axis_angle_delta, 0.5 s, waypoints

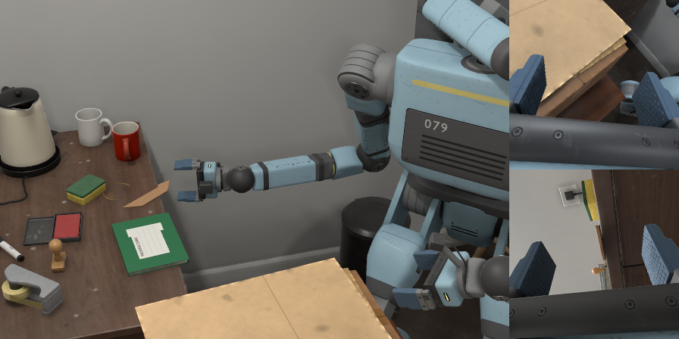R 220 -747 9, 50 -87 -3, -1 3 -100, 94. L 592 52 277, -5 -90 -43, -99 0 11, 94. Camera 1671 349 1226, -72 -42 -55, -50 86 -1

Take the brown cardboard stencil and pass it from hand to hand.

right position: -0.4 0.0 -0.6; rotation: -0.93 -0.32 -0.17 2.1
left position: 0.0 0.0 0.0
